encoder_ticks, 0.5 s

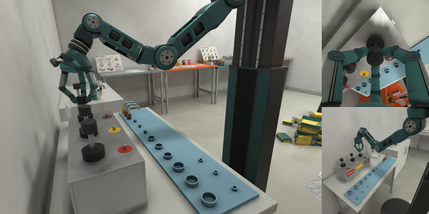R joints 9 45 77 16 -85 157, 648 -64 216, 1 -1 -100, -95 -30 0, 30, tips 0 -24 151, 20 12 151, -20 11 151. Torso joints 698. Base. Camera 660 612 376, -40 -86 -31, -90 43 -4
2154,2560,2926,2234,1079,3833,30,0,-24,151,20,12,151,-20,11,151,698,0,0,2048

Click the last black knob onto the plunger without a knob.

2154,2558,2924,2233,1080,3832,49,0,-34,152,29,17,152,-29,17,152,698,0,0,2048
